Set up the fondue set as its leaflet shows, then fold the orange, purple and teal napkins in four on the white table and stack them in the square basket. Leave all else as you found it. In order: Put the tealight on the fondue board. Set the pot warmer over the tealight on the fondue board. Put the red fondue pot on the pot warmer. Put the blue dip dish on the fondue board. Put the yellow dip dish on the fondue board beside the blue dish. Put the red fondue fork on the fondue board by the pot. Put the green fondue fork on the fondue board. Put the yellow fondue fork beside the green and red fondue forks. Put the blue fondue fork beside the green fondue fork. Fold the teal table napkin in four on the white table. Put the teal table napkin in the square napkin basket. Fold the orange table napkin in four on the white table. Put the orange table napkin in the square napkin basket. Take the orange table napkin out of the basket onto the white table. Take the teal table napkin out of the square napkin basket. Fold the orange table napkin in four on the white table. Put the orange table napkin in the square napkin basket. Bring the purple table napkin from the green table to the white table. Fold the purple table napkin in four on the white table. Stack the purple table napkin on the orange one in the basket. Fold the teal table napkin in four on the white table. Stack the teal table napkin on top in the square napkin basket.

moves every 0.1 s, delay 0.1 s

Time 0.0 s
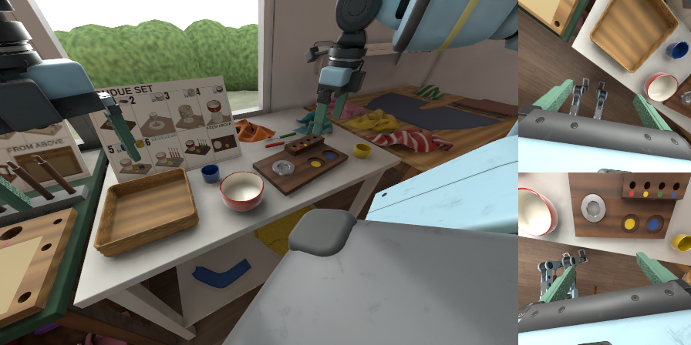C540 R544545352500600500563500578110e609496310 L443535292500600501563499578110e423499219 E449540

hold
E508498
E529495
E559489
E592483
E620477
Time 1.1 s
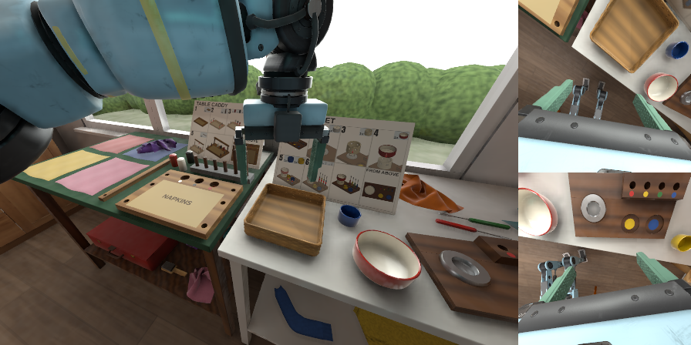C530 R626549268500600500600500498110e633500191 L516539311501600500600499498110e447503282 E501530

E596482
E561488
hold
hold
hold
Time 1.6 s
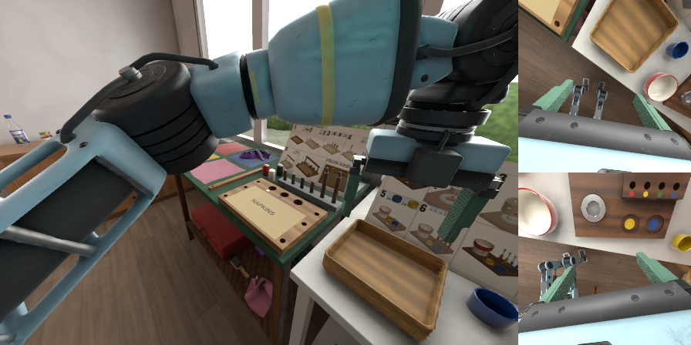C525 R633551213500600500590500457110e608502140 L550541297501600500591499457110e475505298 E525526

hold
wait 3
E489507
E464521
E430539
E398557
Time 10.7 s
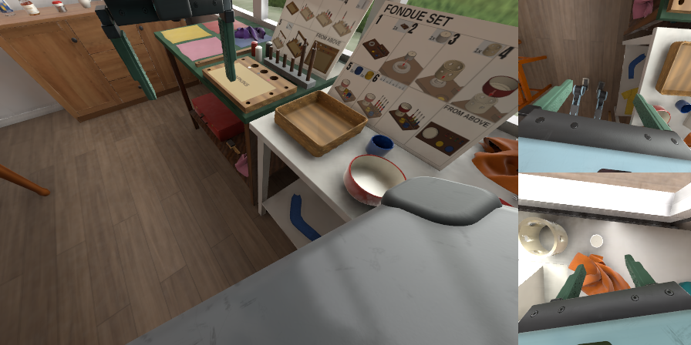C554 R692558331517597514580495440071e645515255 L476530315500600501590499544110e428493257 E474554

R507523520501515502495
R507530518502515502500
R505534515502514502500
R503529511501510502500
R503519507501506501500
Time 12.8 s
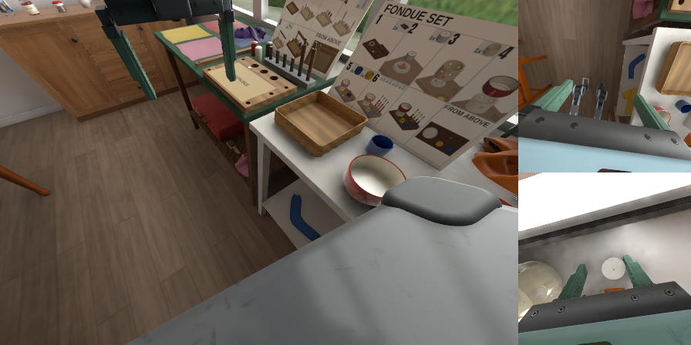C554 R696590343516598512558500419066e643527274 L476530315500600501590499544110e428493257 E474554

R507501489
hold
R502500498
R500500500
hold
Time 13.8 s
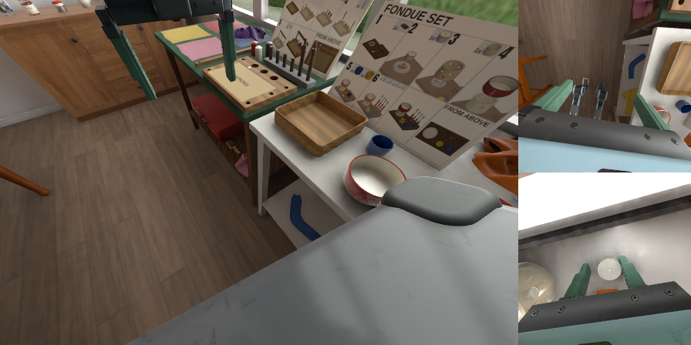C554 R698590340516598512558500419051e643526272 L476530315500600501590499544110e428493257 E474554

R500500500500500500496
R500500500500500500496
R500500500500500500496
R500500500500500500496
R500500500500500500496
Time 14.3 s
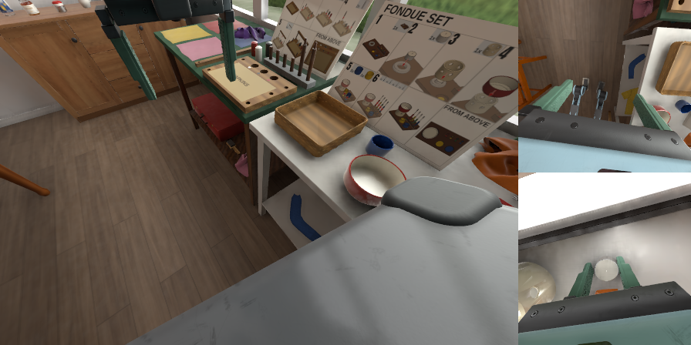C554 R698590340516598512558500419043e643526272 L476530315500600501590499544110e428493257 E474554

R500500500500500500496
R500500500500500500496
R500500500500500500496
hold
R500500500500500500496
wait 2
R500488500
R500476499
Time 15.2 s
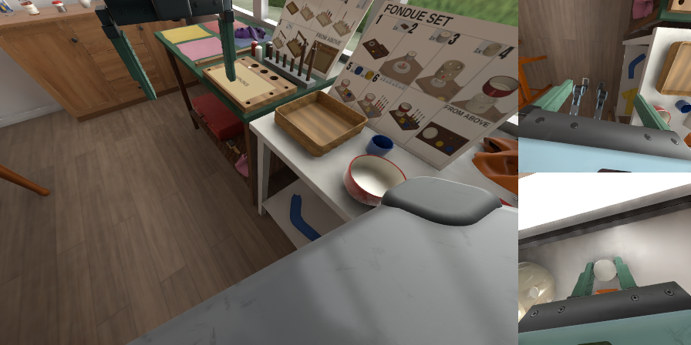C554 R698590340516598512558500419037e643526272 L476530315500600501590499544110e428493257 E474554

R500465498
R498458497
R494459493500496500500
R489464487500491500500e505486477
R482471479500488500500
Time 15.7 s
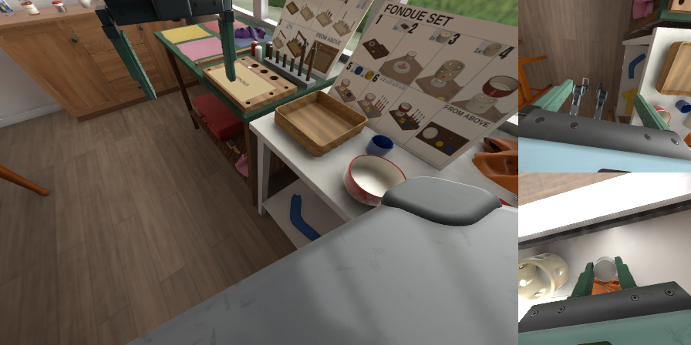C554 R697572338516598512560500420037e644521268 L476530315500600501590499544110e428493257 E474554

R476477472500487500500
R472483468500487501500
R470488467499487501500
R470493469499486501500
R470496471500484501500
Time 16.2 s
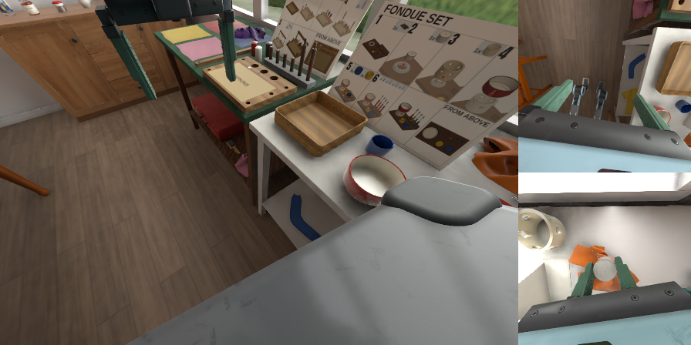C554 R686560325514598516575500434037e646513245 L476530315500600501590499544110e428493257 E474554

R471499474500483502500
R473500478499483501500
R474501480499483501500
R475501481500483501500
R476500482500483501500
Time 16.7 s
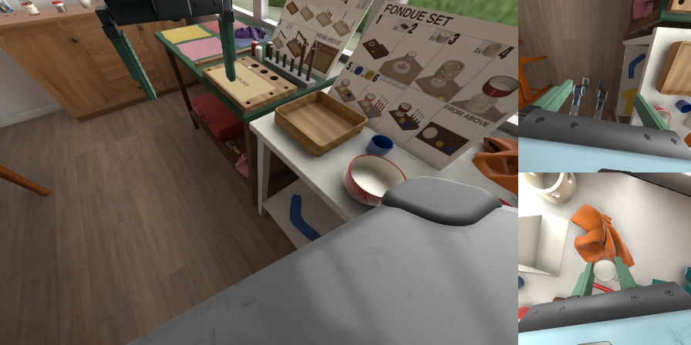C554 R669559310508598518593499462037e644512226 L476530315500600501590499544110e428493257 E474554

R475500483500482501500
R476500484500482500500e497511482
R476500486500482500500e499517484
R477500488500483501500e500520488
R479501490500484501500e500517492
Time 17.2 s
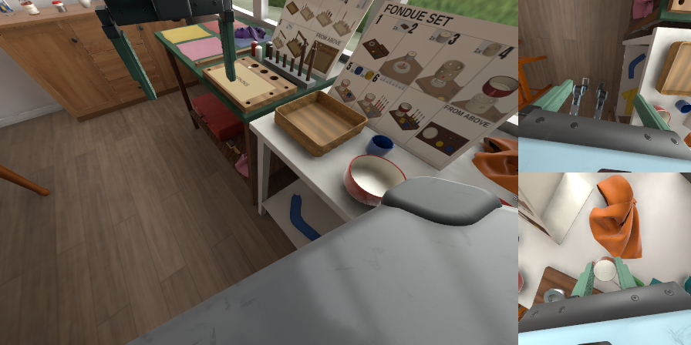C554 R657559301502598520600499494037e642517215 L476530315500600501590499544110e428493257 E474554

R484500493500487500500
R490500496500491500500
R495500498
hold
hold
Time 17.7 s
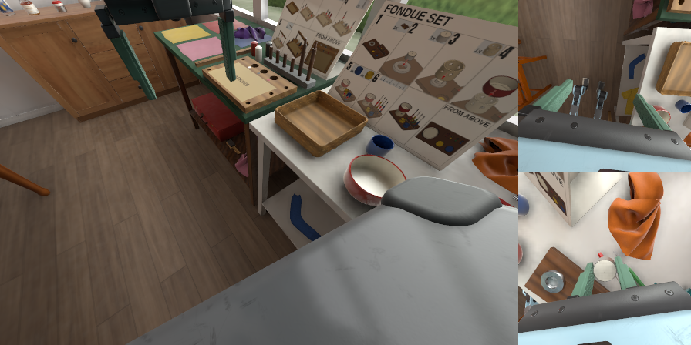C554 R649559298497598520599500514037e641521212 L476530315500600501590499544110e428493257 E474554

R499500501
B500500499
R498500502500499500500 B500500498
R497500503 B500499497
R495500504500499500500 B500498495
R494500505500499500500 B500498493
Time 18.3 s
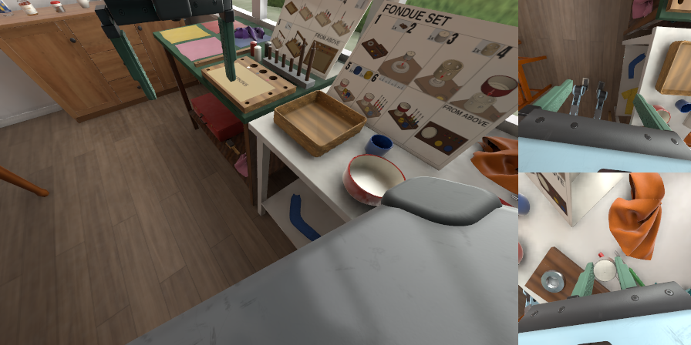C554 R648559299497598520599500515037e642521212 L476530315500600501590499544110e428493257 E474554

R492500507500498500500 B500498492
R490500508500498500500 B500497491
R489500508500498500500 B500497490
R489500509500498500500 B499497489
R487499510500497500500 B499496487
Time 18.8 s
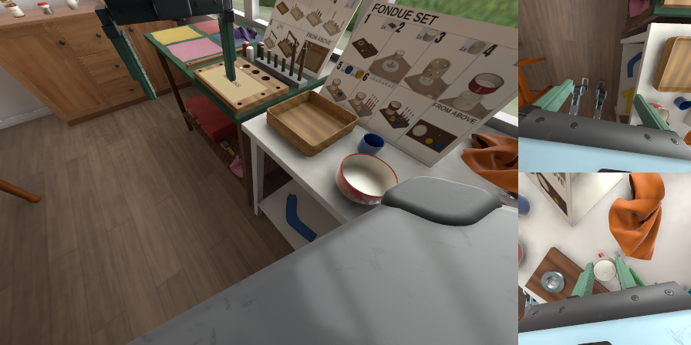C554 R644559302496598520598500518037e643520215 L476530315500600501590499544110e428493257 E474554

R485499510500497500500 B500496486
R484500512500497500500 B500495484
R483500513500497500500 B500495484
R482500513500496500500 B499495483
R481500512500496500500e504501516 B499495482
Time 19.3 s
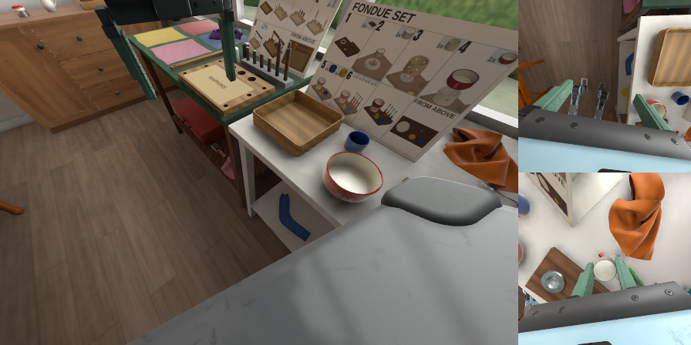C554 R635558308496598519597500524037e644519221 L476530315500600501590499544110e428493257 E474554

R479500513500496500500e505504517 B499494480
R478500514500496501500e504501518 B500494479
R477500514500496501500e503499519 B500494479
R475500514500496500500 B499493478
R474499514500495500500 B499493477
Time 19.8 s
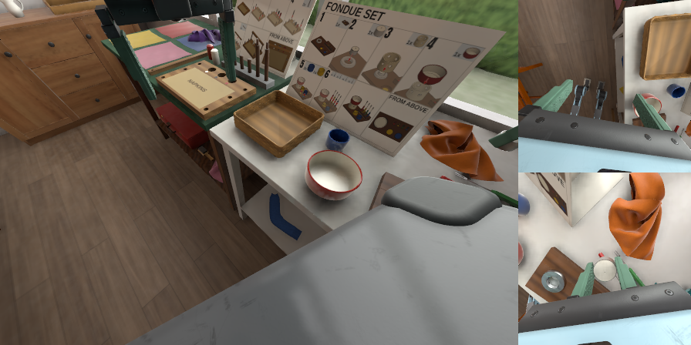C554 R624559315493598519595501531037e646519231 L476530315500600501590500544110e428493257 E474554

R475500513500495500500 B499493477
R473500514500495500500 B499493477
R472500514500495500500 B499493476
R472500513501495500500 B500493476
R471500512501495500500 B500492475
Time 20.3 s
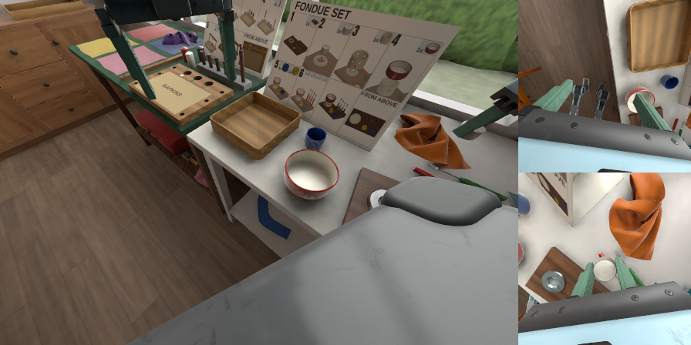C554 R611558322492598518592500538037e648518243 L476529315500600501590499544110e429493258 E474554

R471500512500495500500 B499492475
R471500512500495500500e498509531 B499493475
R470499511500495500500 B499493475
R470499511500495500500 B499493475
R470500511500495500500 B499492475
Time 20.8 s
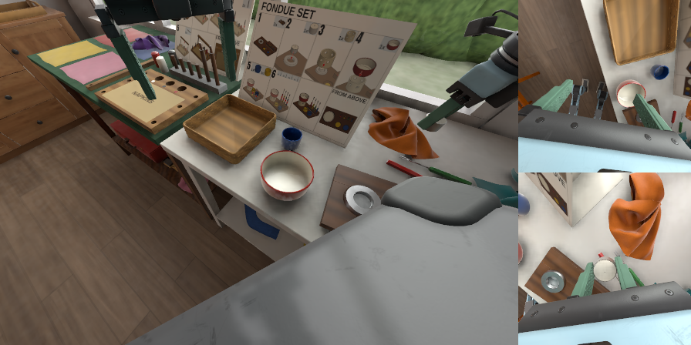C554 R595559328491598518588500547037e647522259 L476529315500600501590500544110e428493258 E474554

R471500509500495500500 B499492476
R471501508500495501500 B499493476
R470500508500495500500 B499493476
R470499507500495500500 B500493477
R472500507500496500500 B500493477
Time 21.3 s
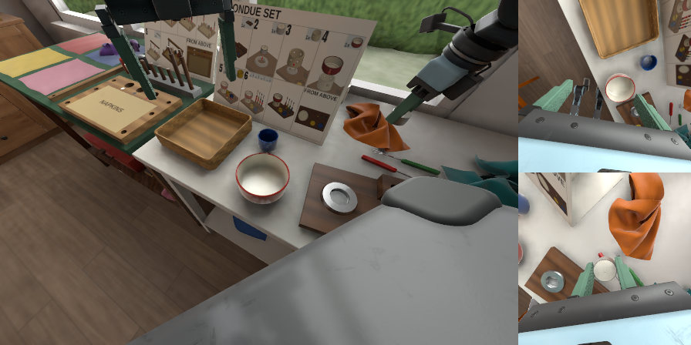C554 R578558334489598517583500556037e641528278 L476530315500600501590499544110e428493257 E474554

R473501507500496500500 B499493477
R473500505500496500500 B499494478
R474499504500496500500 B499494480
R474500504500496500500 B500494480
R476501504500496500500 B500494481
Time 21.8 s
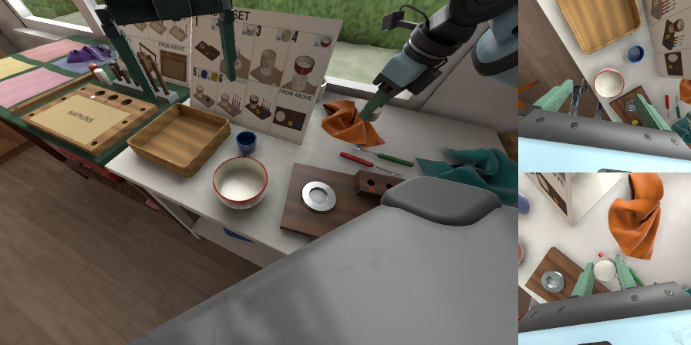C554 R563558337488598515579500562037e632535294 L476529315500600501590500544110e428493257 E474554

R478500503500496500500 B499495482
R479499503500496500500 B499495483
R479499502500497500500 B499495484
R481500502500497500500 B500495485
R483501502500497500500e487500511 B500496486
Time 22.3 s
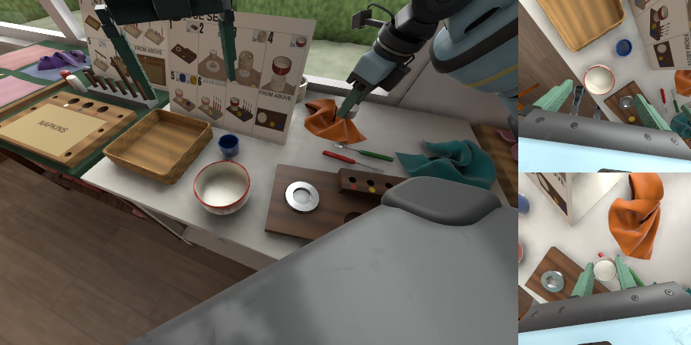C554 R551558338487598514574500567037e622540305 L476529315500600501590499544110e428493257 E474554

R485500501500498500500e490501509 B500497487
R486499500501498500500e489502509 B500497489
R487500500500498500500 B500497491
R489500501500498500500 B499497492
R491500501 B499498493
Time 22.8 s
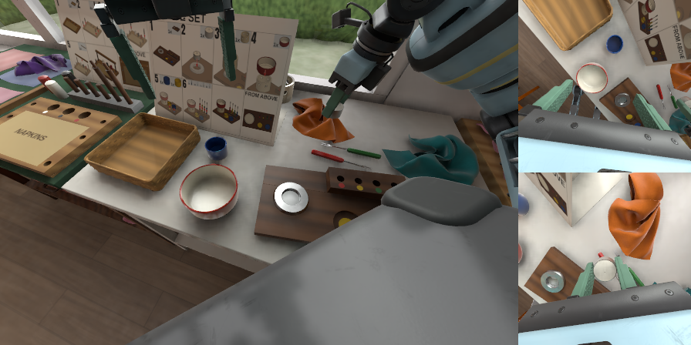C554 R543558339486598514571500570037e615541310 L476529315500600501590499544110e428493257 E474554

R493500500500499500500 B500498494
R494500500500499500500 B500499495
hold
R499500500 B500500499
hold
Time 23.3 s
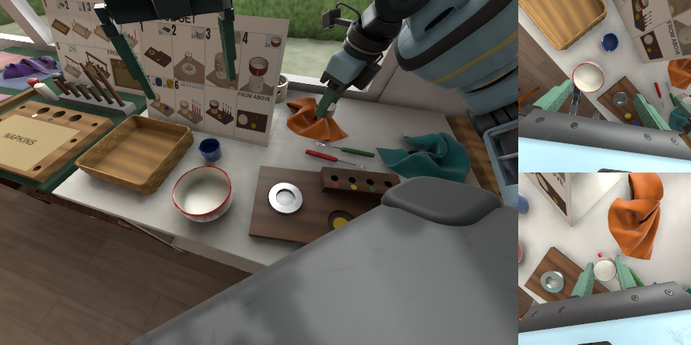C554 R539558339486598514570500572037e612541312 L476529315500600501590499544110e428493257 E474554

hold
hold
L500499500
R500501500e501498499 L500495500e499503503
Re502495497 L501491499e499504505
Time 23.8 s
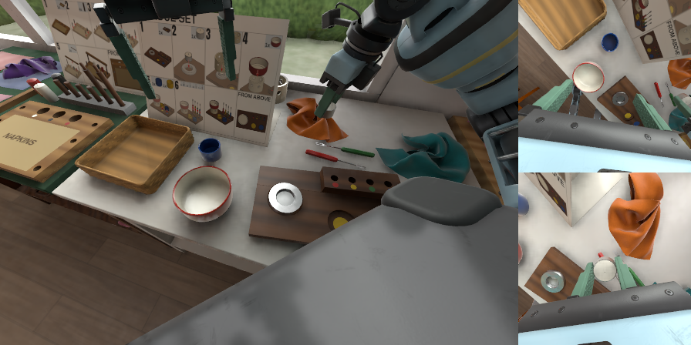C554 R539559339486598514570500572037e612542312 L476529315500600501590499544110e428493257 E474554

Re504492496 L501489500e500500504
Re504490495 L500487500e501496503
Re505489495 L500483500e502492502
Re505487494 L500481500e502489501
Re505486494 L500480500e502488501
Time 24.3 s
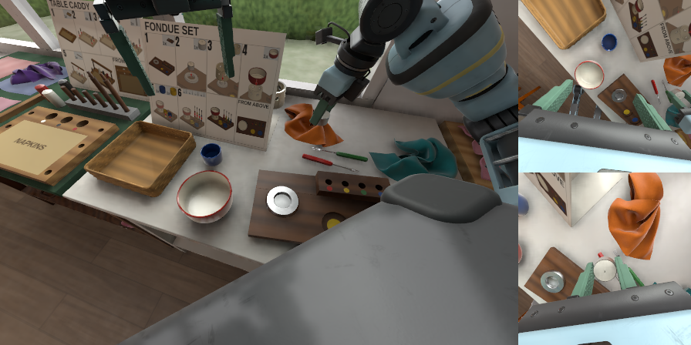C554 R538566341486598514570500572037e613545312 L475529316500600501590499544110e427500261 E474554

Re505486494 L500480500e503487500
Re504486495 L500482500e503487500
Re504487495 L500482500e503487500
Re503488495 L500483500501500500500e502487500
Re503489496 L500487500e502490500
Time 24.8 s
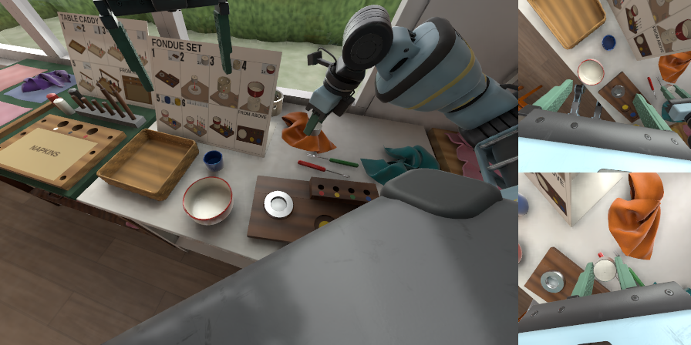C554 R537577343486598514570500572037e614548312 L474529319500600501590499544110e428503264 E474554

R500499500e502491497 L500490500500500500500e502493501
Re501494498 L500493501e502497501
Le502500502
hold
hold
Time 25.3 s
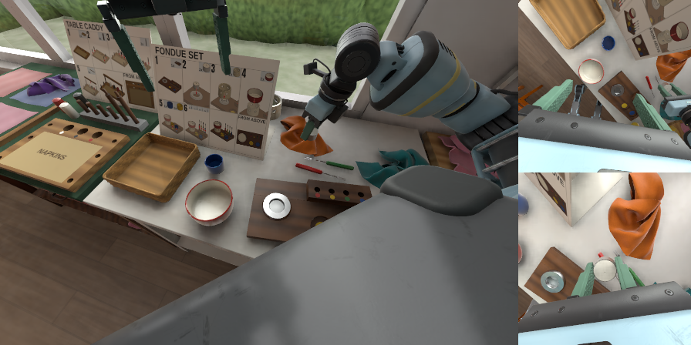C554 R536582345486598514570500572037e614549311 L473530320500600501590499544110e428505265 E474554

hold
R495499491500497500500
R490501482500494500500
R485503473500490500500
R482505467500488500500
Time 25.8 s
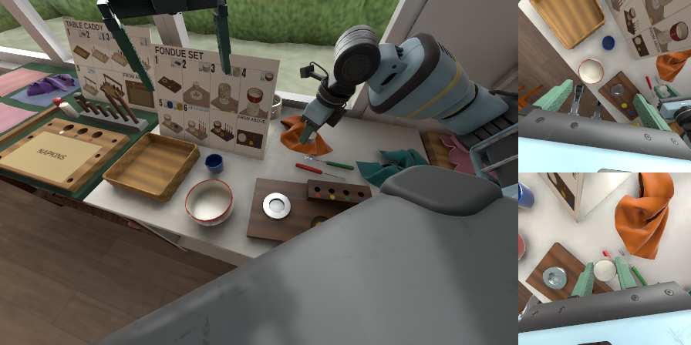C554 R534582339485598513565500576037e613549312 L473530320500600501590499544110e428505265 E474554

R481508465500488500500
R481510465500488500500
R481511466499487500500 L500500500
R481512466499487500500
R482513466500489500500
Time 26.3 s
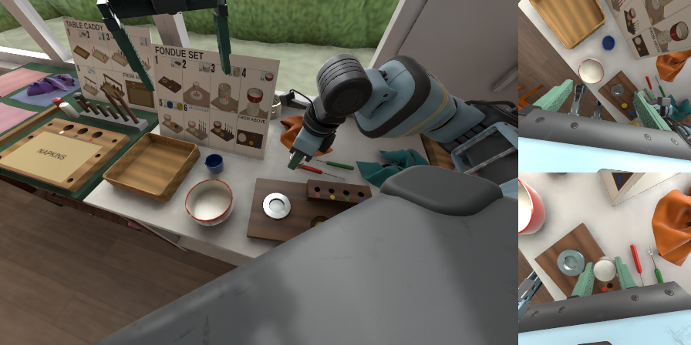C554 R524587321482598509546500589037e608553315 L473530320500600501590499544110e428505265 E474554

R483514467500491500500
R483517468
R484519471
R488516478
R493511486
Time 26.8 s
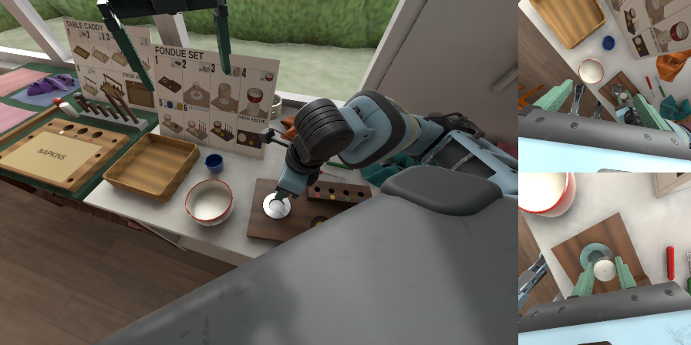C554 R515595304482598507536500593037e598561318 L473530320500600501590499544110e428505265 E474554

R497506493
hold
hold
hold
R499504499e500498501
R498509498
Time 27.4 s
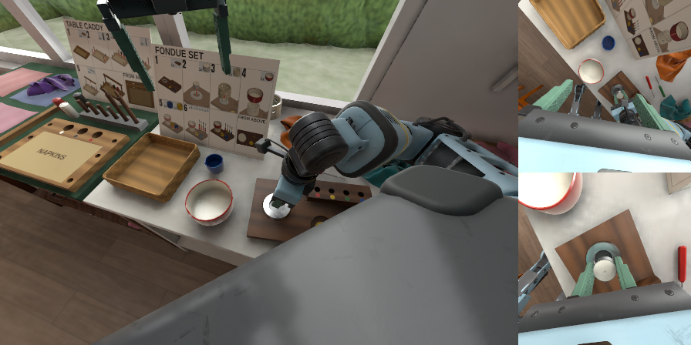C554 R513598301481598507536500593037e595564318 L473530320500600501590499544110e428505265 E474554

R497513498
R496514497
R496512497
R498508498
R499504499
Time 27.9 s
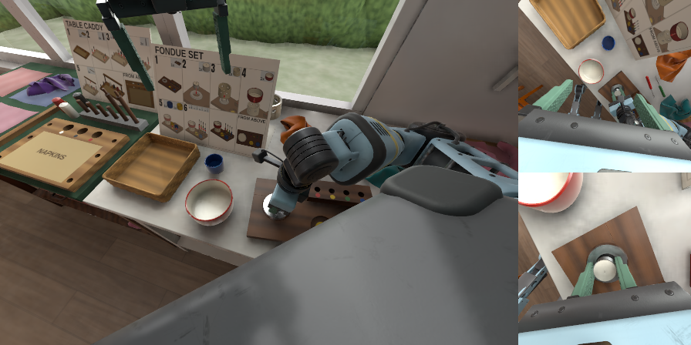C554 R512604300481598507537500593037e594567317 L473529320500600501590499544110e428505265 E474554

hold
hold
R500501502
R501503503
R501505502
R500505501
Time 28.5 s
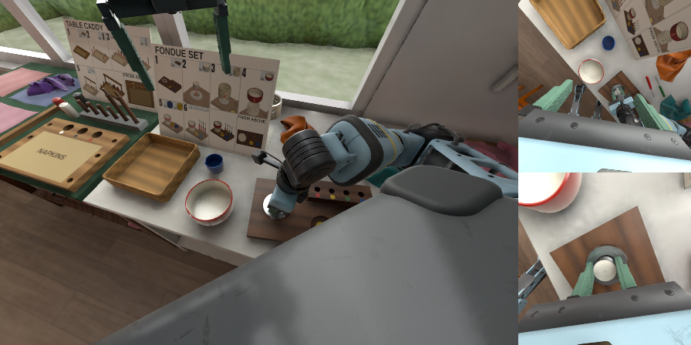C554 R512605300481598507536500593037e594567317 L473529320500600501590499544110e428505265 E474554

R500506500
R500508500
hold
hold
R500507500501500499511
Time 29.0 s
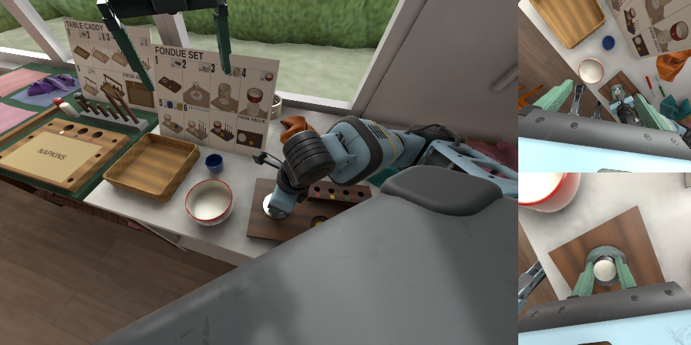C554 R511606301481598507536501593037e595567317 L473530320500600501590499544110e428505266 E474554

R500505500501500499515
R501504502
R500503501500500500504
R500502501
R500499500
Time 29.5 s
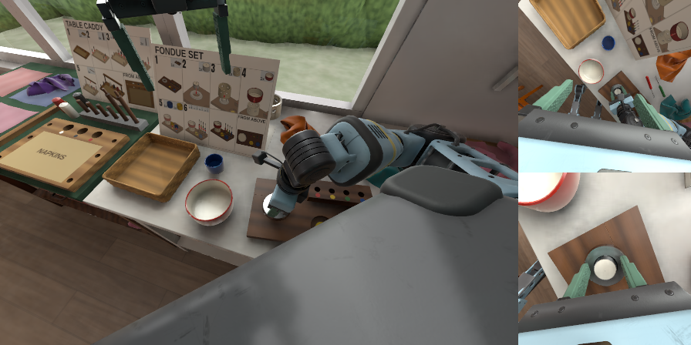C554 R512606300481598507536501593055e595567317 L473530320500600501590499544110e428505265 E474554

R500490500
R500479500
R500470500
R500469500
R499480500
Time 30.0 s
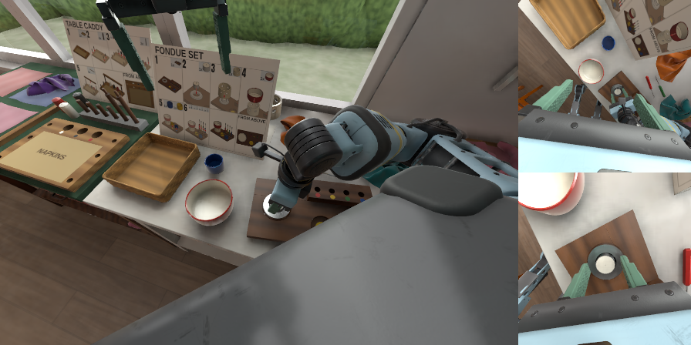C554 R512598300481598507536500593055e593564319 L473529320500600501590499544110e428505265 E474554

hold
hold
R501500500
R501499500500501500503
R504496503499505501500
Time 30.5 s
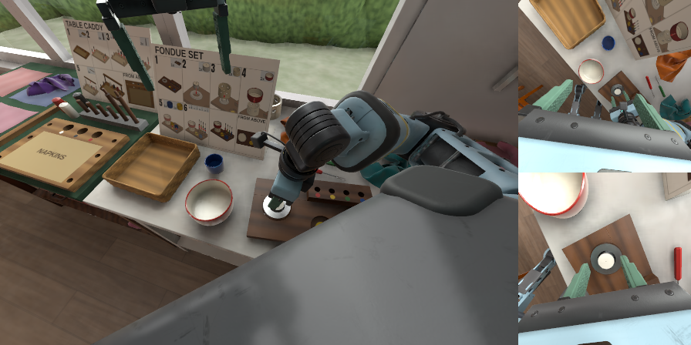C554 R512593300482598507536500593055e591562320 L473529320500600501590499544110e428505265 E474554

R507492506498509501500
R511488509497514501500
R513486512497517501506
R514485512497519501500
R514486512497519501504
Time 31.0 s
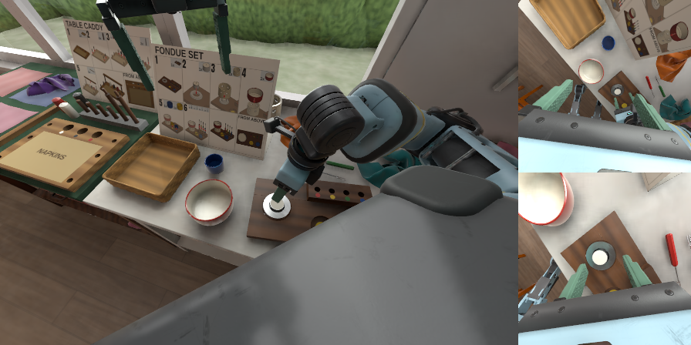C554 R516588304481598507554504584064e597559319 L473529320500600501590499544110e428505265 E474554

R513488512497519502500
R512489512496518502500
R512491512496518502500
R512493513496518502504
R512494512496518502500
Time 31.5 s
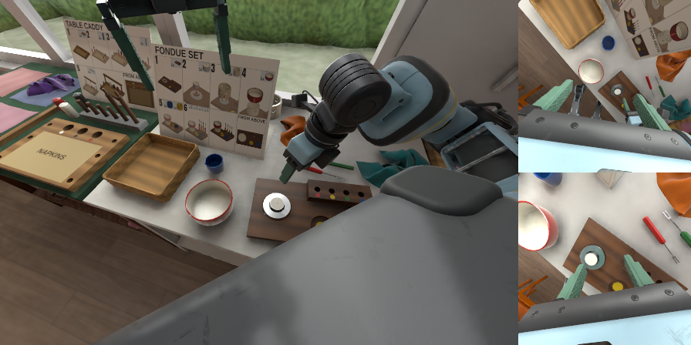C554 R523581311481598507579511560068e605554316 L473529320500600501590499544110e428505265 E474554

R512495512496518503500
R512495512497518503500e517490490
R513495512497519503504
R513495512496519503500
R513496512496518504500
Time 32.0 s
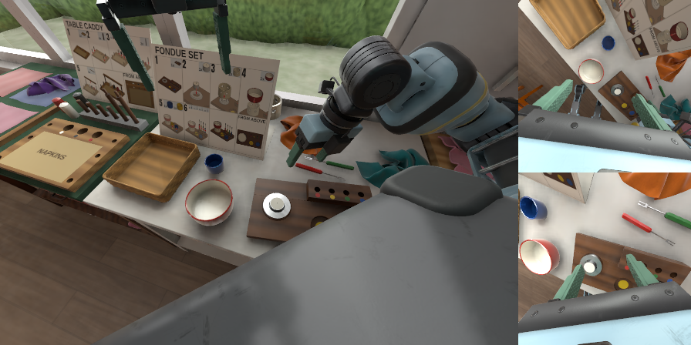C554 R530578317478597507594519529076e614550311 L473530320500600501590499544110e428505265 E474554

R512496511497518504500
R513496511496518503503
R512496512496518503500
R512496513496518503500
R512496512496518503500
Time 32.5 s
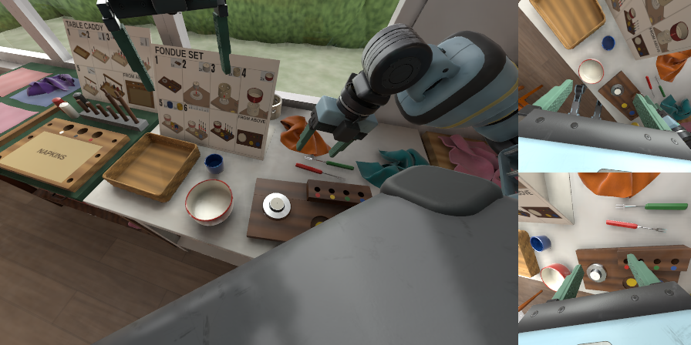C554 R536576324475596508596526494079e622546305 L473530320500600501590499544110e428505265 E474554

R511497512497518503504
R510497513497518504500
R510497514496518504500
R509497514496518503500
R508498514496519503503
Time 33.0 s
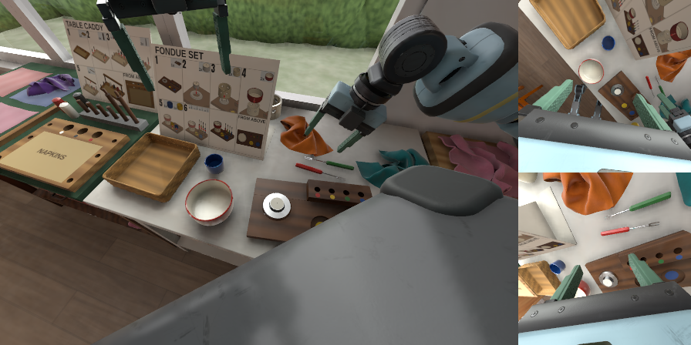C554 R542574331472595510587530461083e628543300 L473530320500600501590499544110e428505265 E474554

R506498514496518503500
R506498515497518503500
R504499516497518503500
R503499516496518504504
R501499517496518504500
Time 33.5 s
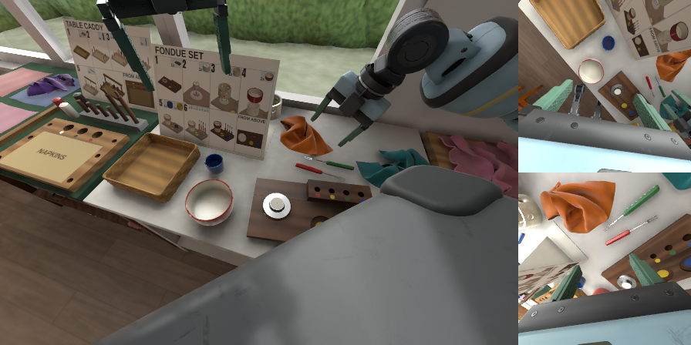C554 R546573339470595513566530432086e629542298 L473530320500600501590499544110e428505265 E474554

R499500518496518504500
R498500521496518505500
R497501523496517506505
R496501526496517507500e493503507
R496502528496517507500
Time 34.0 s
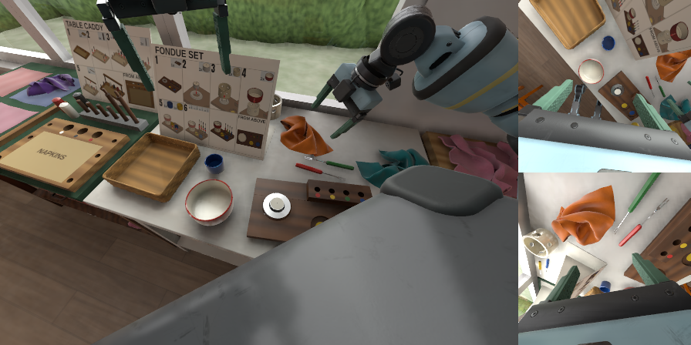C554 R545573349467593516537528412095e626544301 L473530320500600501590499544110e428505265 E474554

R496502531497517507500
R495503532496517507505
R495503534496517507500
R495503536496517507500
R496504537497517507500
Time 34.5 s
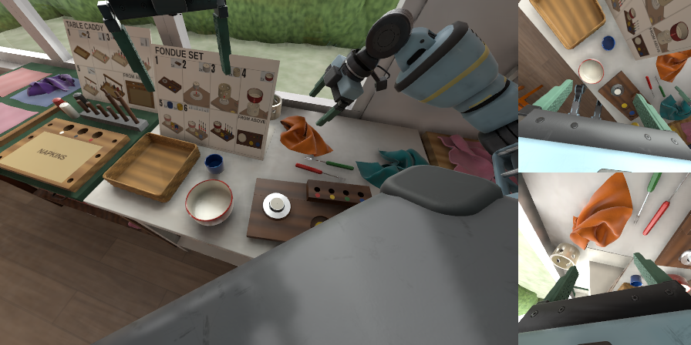C554 R543575366460590520503523403100e620548307 L473530320500600501590499544110e428505265 E474554

R496504537497517507504
R495505536496517507500
R494505536496517507500
R491507537497516507500e478504514
R485509538497514507504e474504515
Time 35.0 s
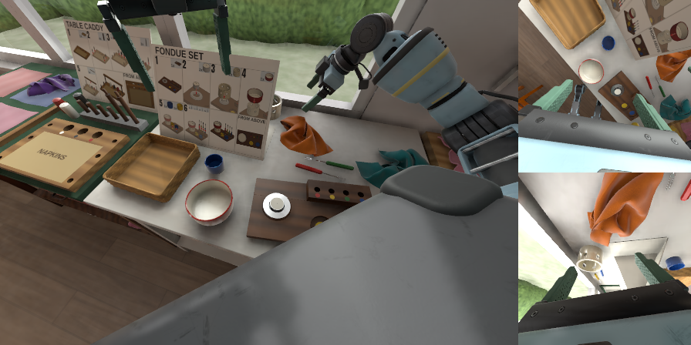C554 R540577386456586526470514406104e610553314 L473530320500600501590499544110e428505265 E474554

R478511536498512507500
R471513533498511507500
R468514531499510506500
R468514528499509506500
R474511521500507504500
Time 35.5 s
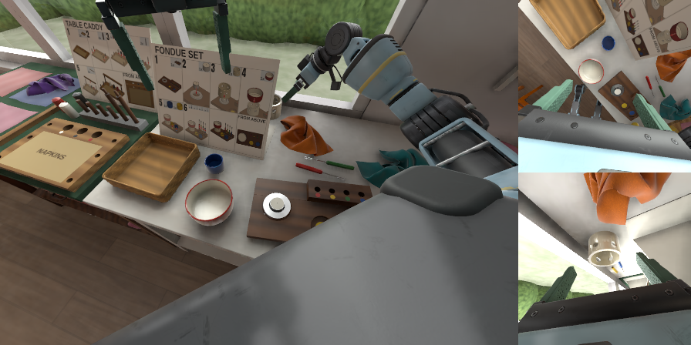C554 R528583404452582532449503414108e592556322 L473529320500600501590499544110e428505265 E474554

R483507514500505503500
R492502507
hold
hold
hold
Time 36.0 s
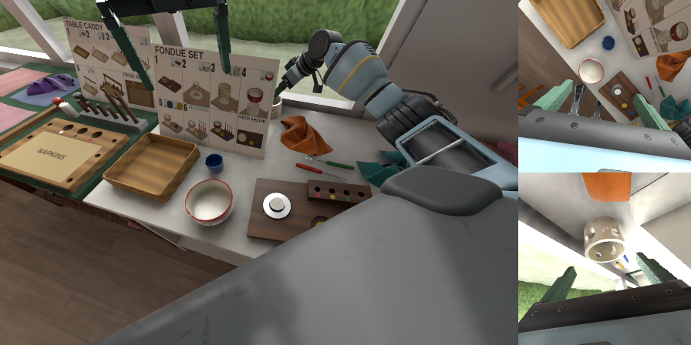C554 R520587411451580535442500418108e582556325 L473529320500600501590499544110e428505265 E474554

R495502503
R490504506
R486506509
R484508510
R485512510
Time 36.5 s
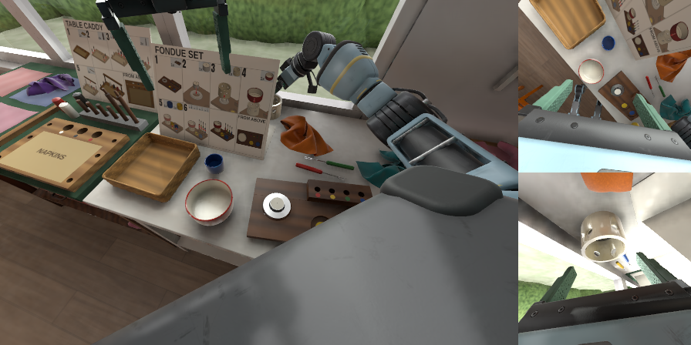C554 R515589414450580535442500418108e577556326 L473529320500600501590499544110e428505265 E474554

R488516508
R492519506
R496521503
R499522502
R500521501
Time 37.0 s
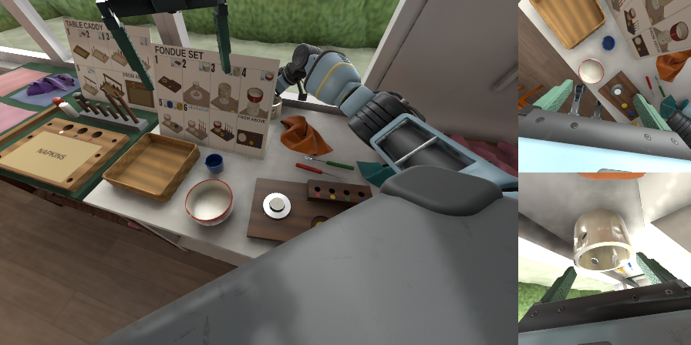C554 R511598417451580535442500418108e567557327 L473529320500600501590499544110e428505265 E474554

R499517500
R500511500
R500505500
R500502500
hold
